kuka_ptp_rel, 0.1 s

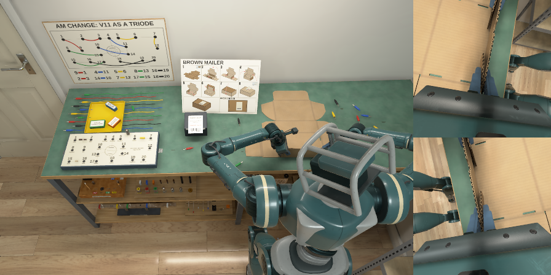R joints 94 57 -115 111 -75 44 -45, 420 -161 51, 4 50 -87, 100 -5 2, 8. L joints 70 34 -85 104 -97 60 -25, 426 7 52, 1 -50 -87, -100 3 -3, 8. Torso joints 384. Base. Camera -374 396 1360, 57 1 -82, -2 -100 -2

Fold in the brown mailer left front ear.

R: GRIP(0.7)
L: PTP_REL {A1 -0.01, A2 0.13, A3 0.02, A4 0.05, A5 0.05, A6 0.00, A7 -0.09}
L: GRIP(0.3)
